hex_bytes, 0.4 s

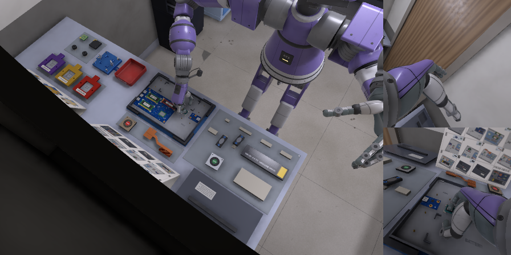R -50 1078 632, 32 94 -14, -58 7 -81, 16, tips 17 25 106, 18 67 106, 7 43 74, -10 40 66. L 303 513 229, -91 24 -32, -34 -5 94, 96, tips 15 12 123, 21 -106 124, 4 -106 125, -13 -107 122. Base. Camera 1089, -3 90 44, 100 3 0

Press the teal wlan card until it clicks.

8A37D363A800800800BDE8017E78007F8836808800800800800800800800800800800800800000800800800800800800800800800800800800800800800
